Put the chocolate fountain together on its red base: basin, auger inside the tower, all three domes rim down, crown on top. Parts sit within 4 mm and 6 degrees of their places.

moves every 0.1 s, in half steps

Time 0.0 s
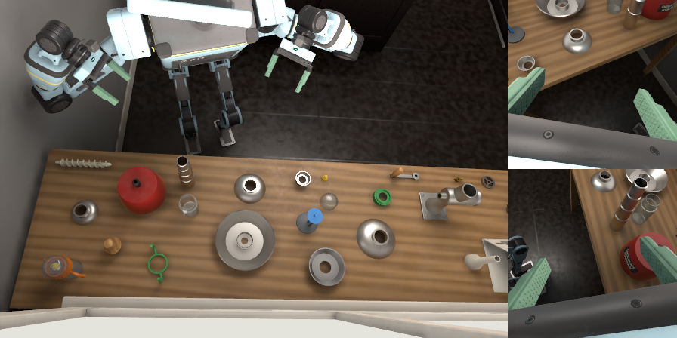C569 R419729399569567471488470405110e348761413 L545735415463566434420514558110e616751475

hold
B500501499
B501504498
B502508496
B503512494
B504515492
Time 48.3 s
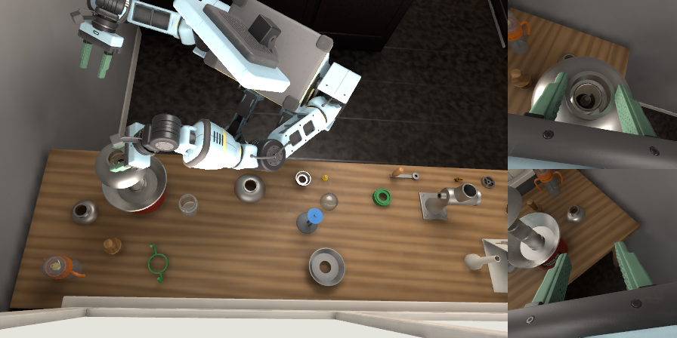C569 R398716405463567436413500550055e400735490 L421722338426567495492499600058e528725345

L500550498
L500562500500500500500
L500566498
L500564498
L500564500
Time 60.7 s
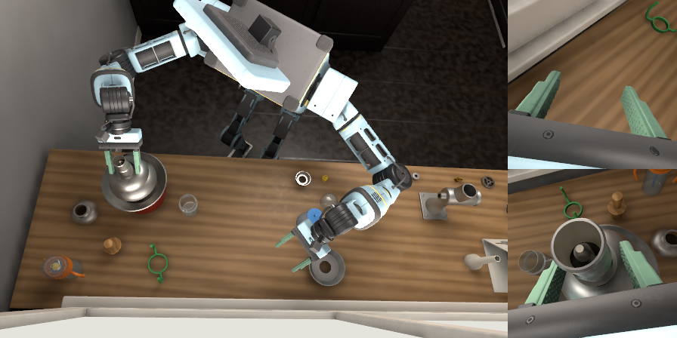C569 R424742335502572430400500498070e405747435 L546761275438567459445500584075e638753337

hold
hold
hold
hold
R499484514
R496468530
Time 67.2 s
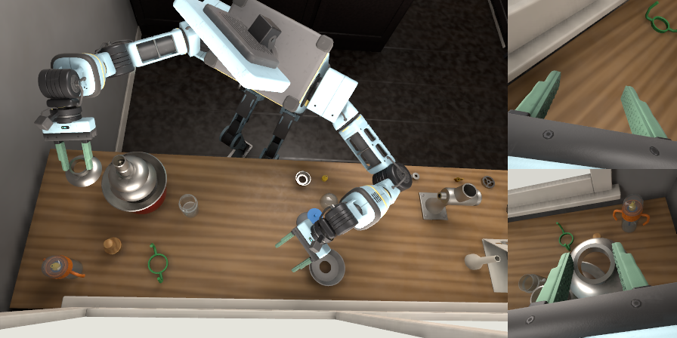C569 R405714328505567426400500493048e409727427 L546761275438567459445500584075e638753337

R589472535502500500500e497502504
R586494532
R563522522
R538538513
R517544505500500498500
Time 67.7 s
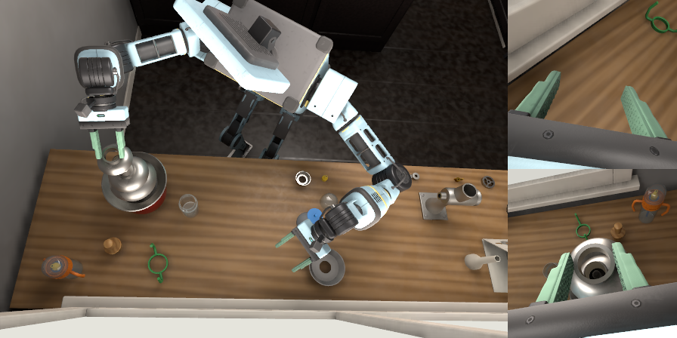C569 R424714335505568426400499493048e407731429 L546760275438567459445500584075e638754337

R504534501
R500518500
R500506500
hold
hold
R500518500500500502500
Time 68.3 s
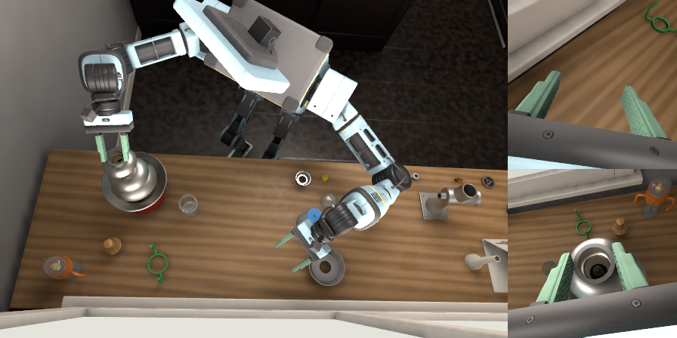C569 R424719335505568426400500493048e406734431 L546761275438567459445500584075e638754337

R500536500
R500542500
R500538500
R500530500
R500522500
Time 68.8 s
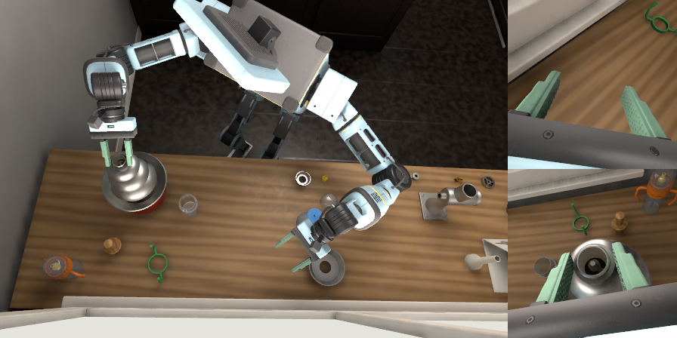C569 R425728336504567426400499493048e405740433 L546761275438567459445500584075e638754337

R500516500
R500514500
R500508500
hold
hold
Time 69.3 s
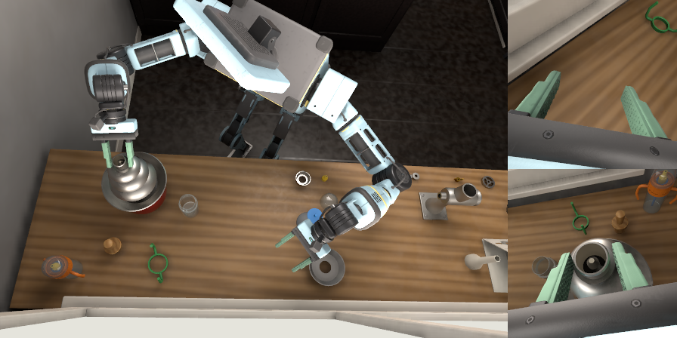C569 R425730336504567426400499493048e404742434 L546761275438567459445500584075e638754337

R500504500502500500517
R500500500
hold
hold
hold
hold
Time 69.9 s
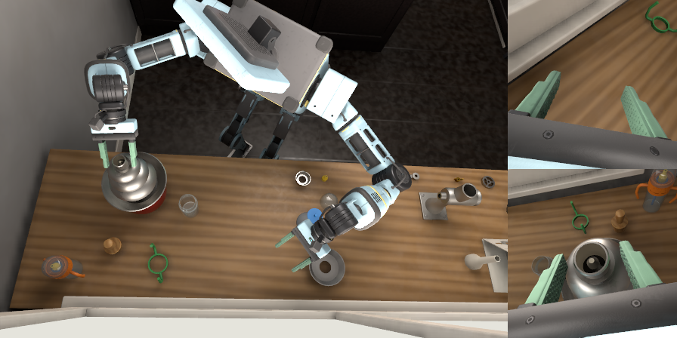C569 R425730336504568426400499493065e404741434 L546761275438567459445500584075e638754337

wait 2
R501482516
R504466535500498500500
R519460550500492500500
R541466554500488500503
R570486548502482500500
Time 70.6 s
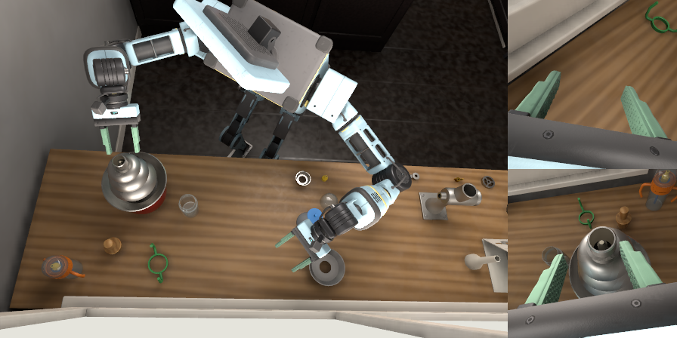C569 R429723345508567427401499489065e403738438 L545761275438567459445500584075e638754337

R595510536502478500500
R607530524502476500500
R611540516502474500500
R608544510502472500500
R606548508502470500504
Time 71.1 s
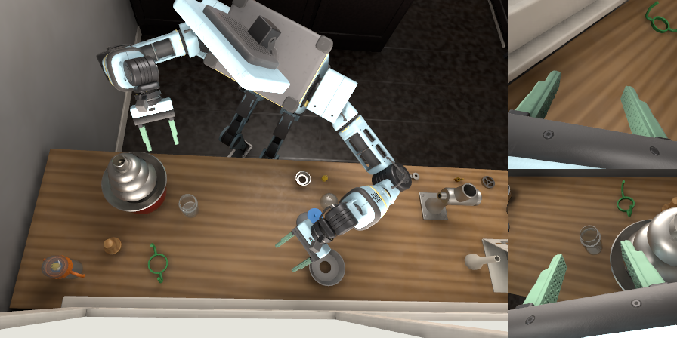C569 R456730351523569431406499467068e405742433 L546761275438567459445500584075e638754337

R608550508500466498500
R608550508500464498500
R608550508502464500500
R608548508502464500500
R606548508500464500500
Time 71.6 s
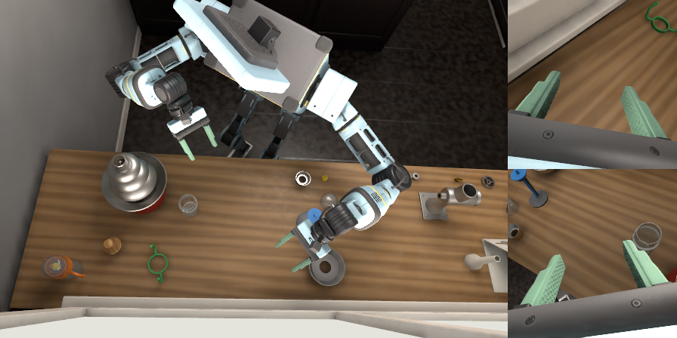C569 R485743353544569443421499439072e411751423 L546761275438567459445500584075e638754337

R606548508500464500504
R606548510500468500500
R604548509500472500500
R606550508502476500500
R602550507502482500500
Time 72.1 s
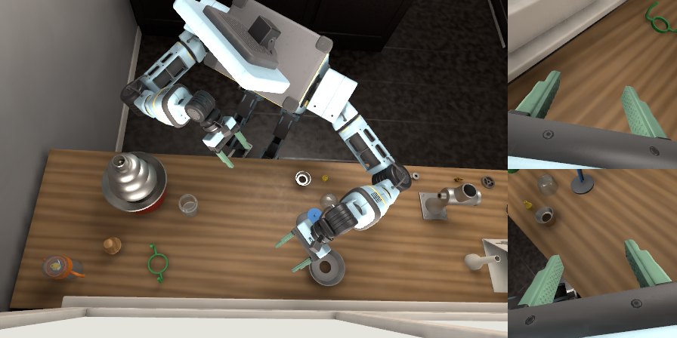C569 R514756356558570458441499419076e424758410 L546761275438567459445500584075e638754337

R602550507500486500500
R601550504500490500503
R599550504502492500500
R601552504502494500500
R599552502500496500500
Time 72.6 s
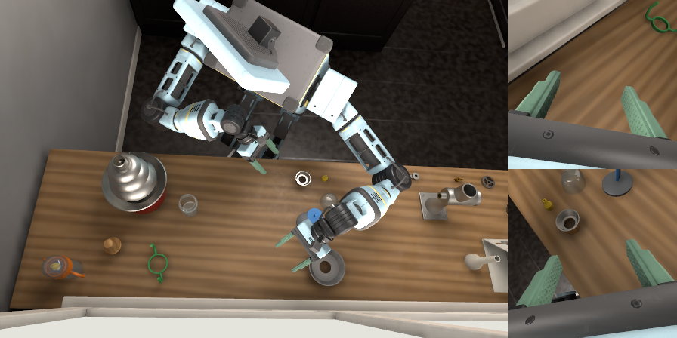C569 R541770357561571464449500414079e442765399 L546761275438567459445500584075e638754337

R595552501500496502500
R586550500502494502500
R572546497502492500500
R549538497500490500500
R529524495500492500500
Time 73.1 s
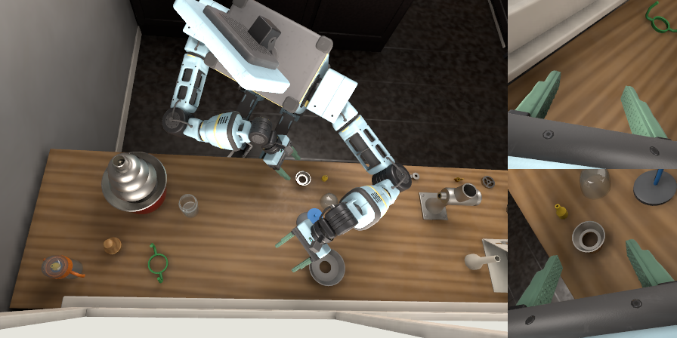C569 R562782357563572469455500411079e458770394 L546761275438567459445500584075e638754337

R511512496500496500500
hold
hold
hold
R513512496
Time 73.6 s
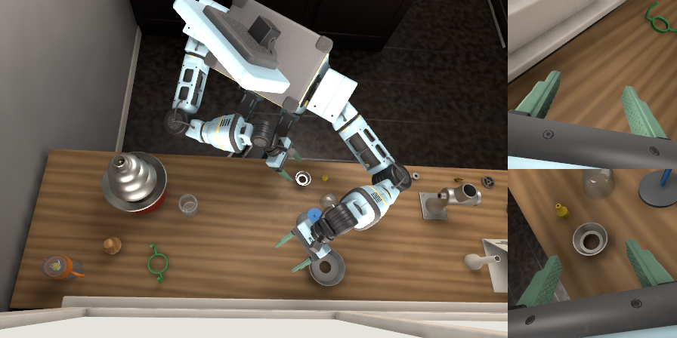C569 R564784356563571470457500410079e459770394 L546761275438567459445500584075e638754337

R526526493
R532536490500498500500
R535538488
R531538487
R528534489
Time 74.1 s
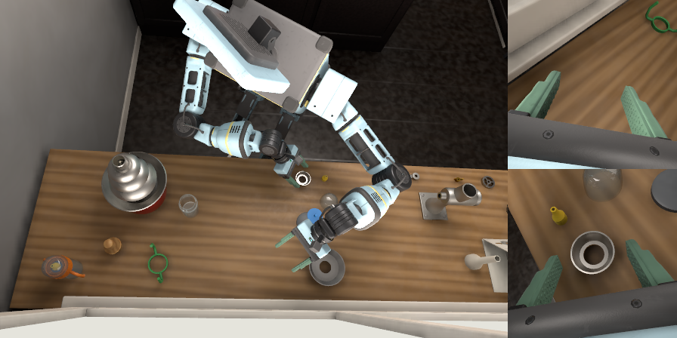C569 R573794353563572471458500409079e466774394 L546761275438567459445500584075e638754337

R522530492
R518520493
R507512495
hold
R500500500
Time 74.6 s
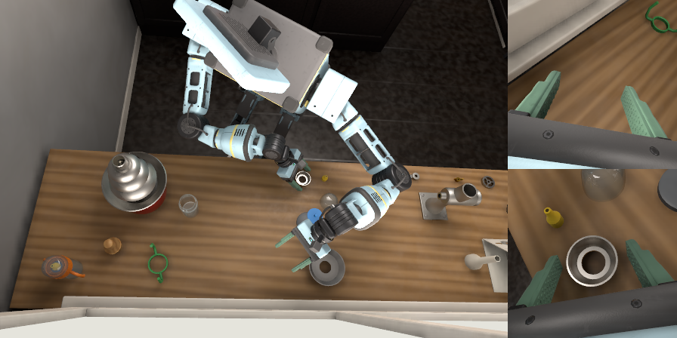C569 R575798352563572470458500409079e469776394 L546761275438567459445500584075e638754337

R500498500500500500461
hold
hold
hold
hold
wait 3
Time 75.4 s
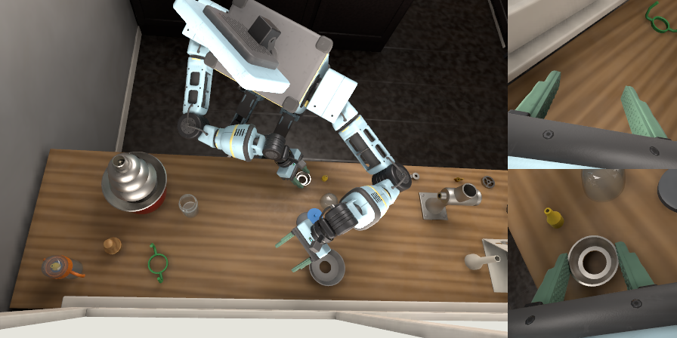C569 R575797352563572470458500409055e469775394 L546761275438567459445500584075e638754337

R494476499500502500500
R484450499500506500500
R462430497500508500500
R438422493500510500500
R419422489500514500500e441460501
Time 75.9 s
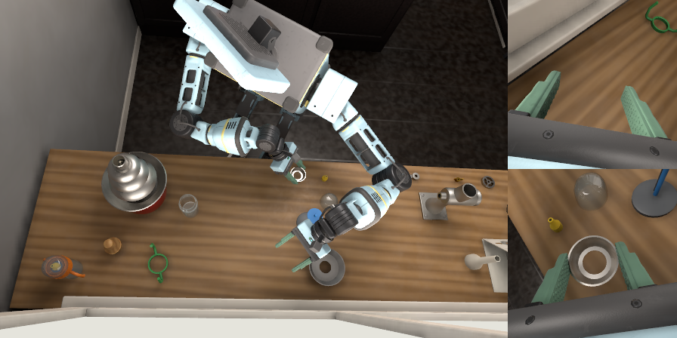C569 R565782351561571466451500413055e464770392 L546761275438567459445500584075e638754337

R410428489500514500500
R406434491500514500500
R404438490500516500500
R405440488500516500500
R401442488500516500500
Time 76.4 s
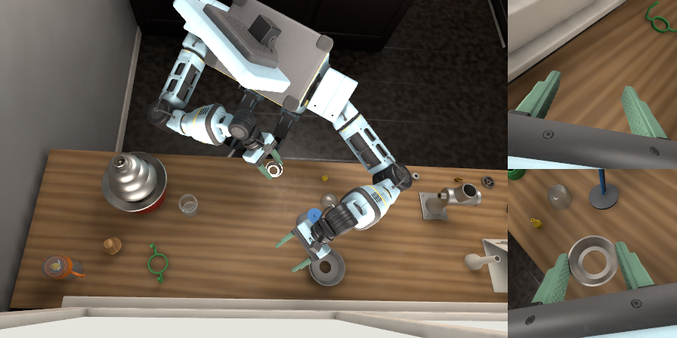C569 R540765348556571457439500421055e446761396 L546761275438567459445500584075e638753337

R399442487500518500500
R398442489502520500500
R398442489502520500500
R401444488500522502500
R399444487500524502500
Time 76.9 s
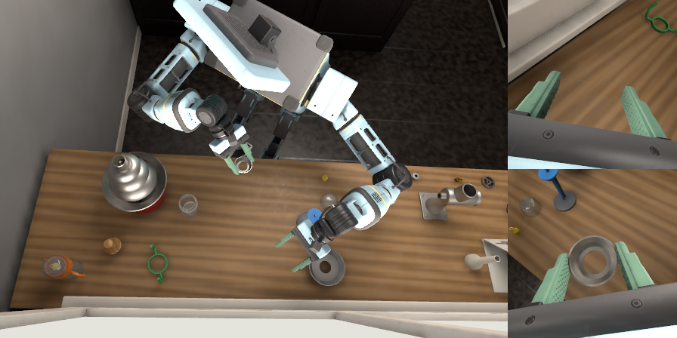C569 R512749345546572448425500434055e431753403 L546761275438567459445500584075e638753337

R401444488500526500500
R399446487500526500500
R396446489500526500500
R396446489500526500500
R396446489500524500500
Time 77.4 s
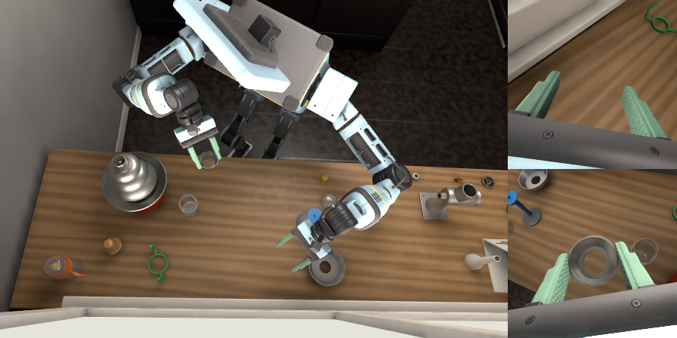C569 R484734342533572438412501453055e419744412 L546761275438567459445500584075e638753337

R394446489500524500500
R396450489500522500500
R396448489500520500500
R394450490500520500500
R392452490500520500500
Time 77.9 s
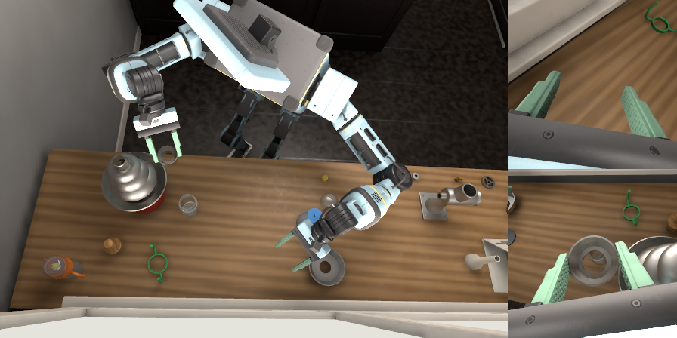C569 R456721339521572434404501471055e413736420 L546761275438567459445500584075e638753337

R392454490500520500500
R392460490500520500500
R394468490500522502500
R406486491500524502500
R422502492500524500500
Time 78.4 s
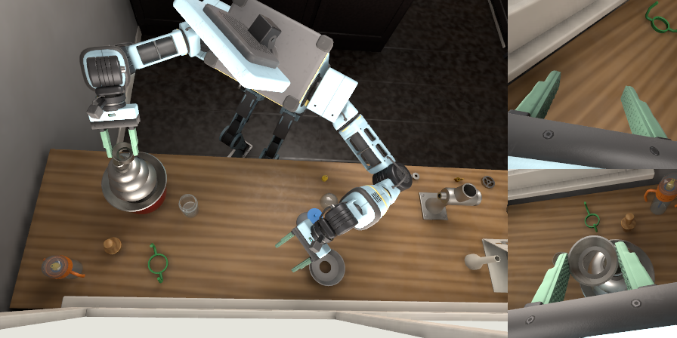C569 R429713337507572431400501491055e409730425 L546761275438567459445500584075e638753337

R452518495500518500500
R480524498500510500500
R496516499500506500500
hold
R502500500
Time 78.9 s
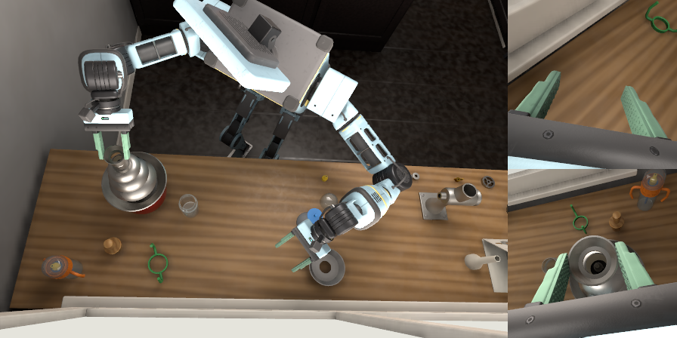C569 R424717336502572431400501499055e408732428 L546761275438567459445500584075e638753337

hold
R500502500
R500510500500498500500
R502520498500498502500
R502522498
R500522500
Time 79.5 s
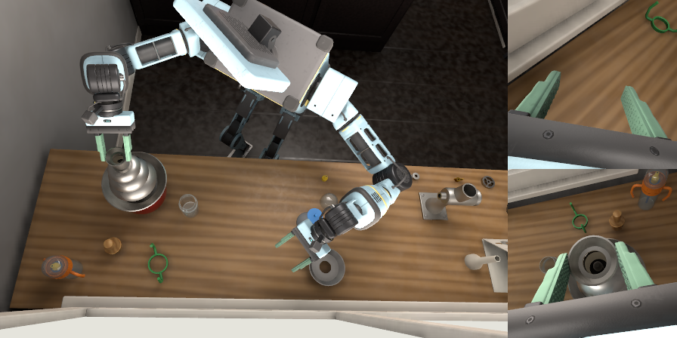C569 R425720336502572431400500498055e408734428 L546761275438567459445500584075e638753337

R500518500
R500514500
R500508500
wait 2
R500500500500500500500
hold
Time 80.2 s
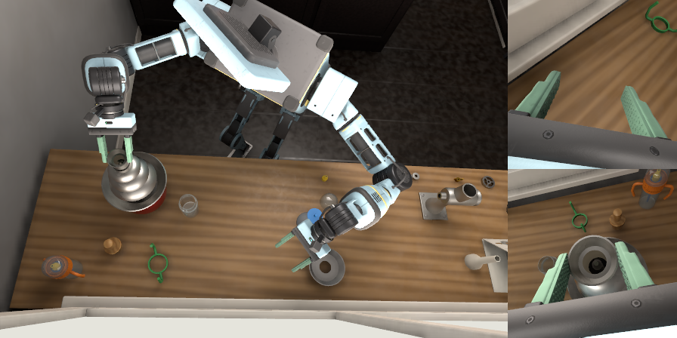C569 R425722336502571430400500498055e407736429 L546761275438567459445500584075e638753337

hold
hold
R500500500500500500517
hold
hold
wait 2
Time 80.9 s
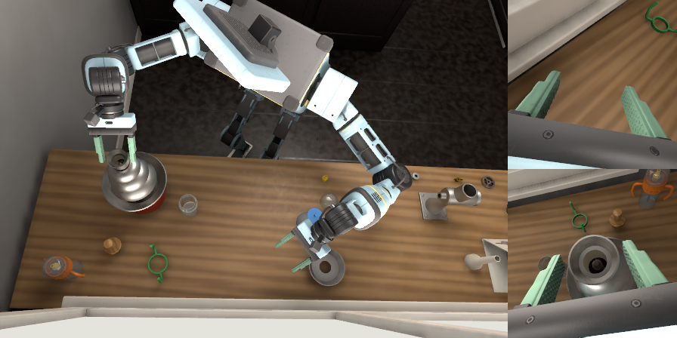C569 R425722336502571430400500498072e407736429 L546761275438567459445500584075e638753337

R500490512502500500500
R499480528
R497480550502508500500
R493490570500516500500
R490508586500524500500
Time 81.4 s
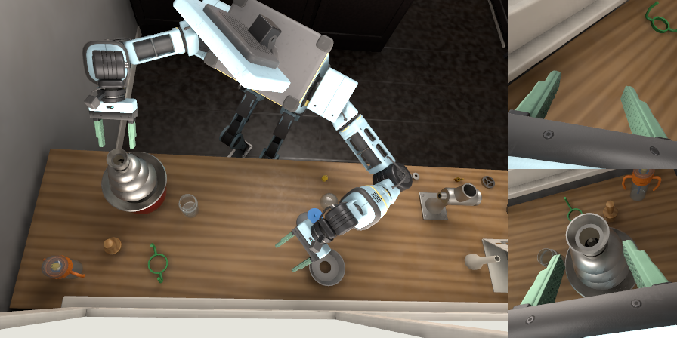C569 R424719349496572431400500506072e404734435 L546761275438567459445500584075e638753337

R488526595500530500500
R490532588500528500500
R490528577500524500500
R493520558502518500500
R495512538502512500500
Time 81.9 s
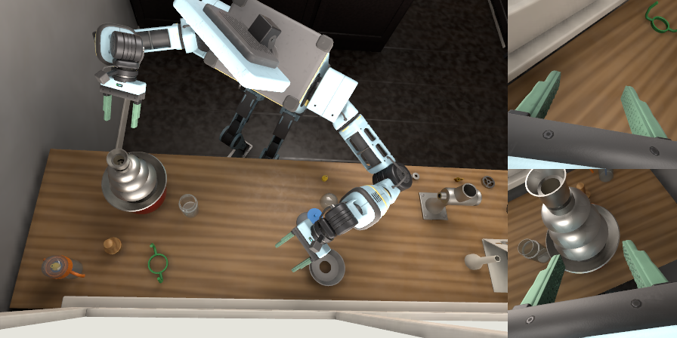C569 R422725369481572433404500527072e399738451 L546761275438567459445500584075e638753337

R498506520
hold
hold
hold
hold
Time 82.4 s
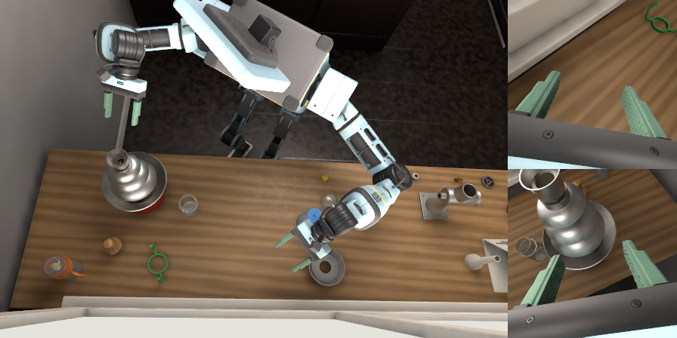C569 R421726370480572433404500528072e398738453 L546761275438567459445500584075e638753337

hold
hold
hold
hold
hold
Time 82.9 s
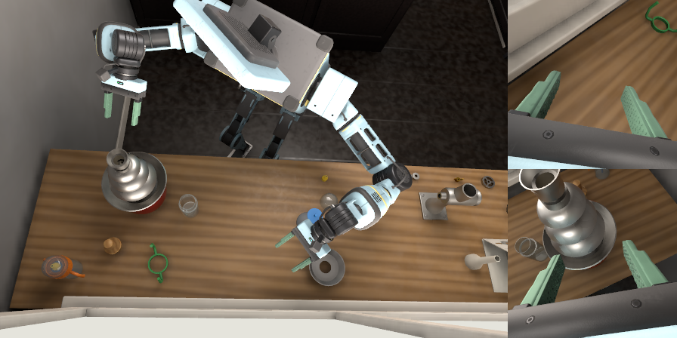C569 R421726370480572433404500528072e398738453 L546761275438567459445500584075e638753337

done
